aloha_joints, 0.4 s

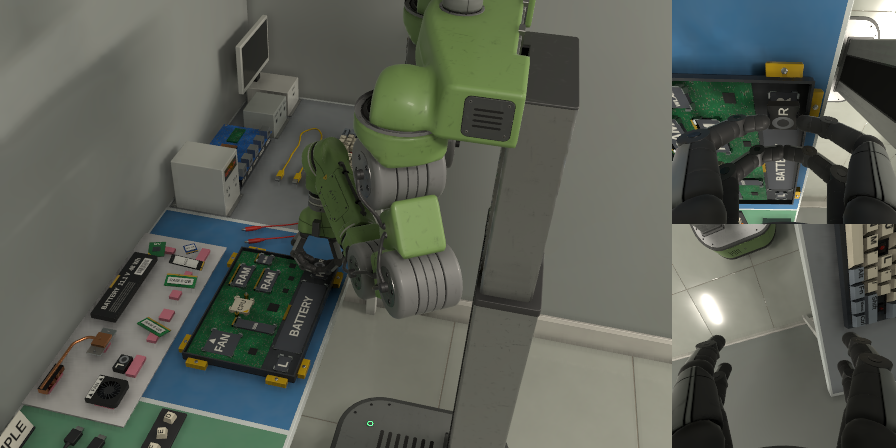R joints 82 -15 78 48 122 146 55, 138 -613 110, 0 0 -100, 96 -27 0, 126, tips 18 -74 147, 18 74 147, -18 74 147, -18 -74 147. L joints -57 -39 83 57 51 -145 113, 266 -43 42, 0 20 -98, -100 1 0, 25, tips 18 19 131, 18 -22 131, -18 -6 131, -18 5 131. Torso joints 703. Base. Camera -48 1121 1109, 18 -77 -62, -97 -25 2
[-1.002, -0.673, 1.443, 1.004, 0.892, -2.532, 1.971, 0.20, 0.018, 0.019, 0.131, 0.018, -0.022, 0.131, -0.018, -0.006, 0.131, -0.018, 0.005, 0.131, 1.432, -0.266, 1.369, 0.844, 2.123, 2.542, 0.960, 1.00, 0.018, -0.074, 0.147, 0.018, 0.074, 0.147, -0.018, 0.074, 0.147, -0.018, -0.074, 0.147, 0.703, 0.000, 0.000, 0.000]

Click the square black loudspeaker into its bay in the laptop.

[-1.001, -0.669, 1.430, 1.012, 0.884, -2.522, 1.958, 0.08, 0.018, 0.013, 0.128, 0.018, -0.012, 0.127, -0.018, 0.003, 0.126, -0.018, -0.004, 0.126, 1.432, -0.266, 1.369, 0.844, 2.123, 2.542, 0.960, 1.00, 0.018, -0.074, 0.147, 0.018, 0.074, 0.147, -0.018, 0.074, 0.147, -0.018, -0.074, 0.147, 0.703, 0.000, 0.000, 0.000]
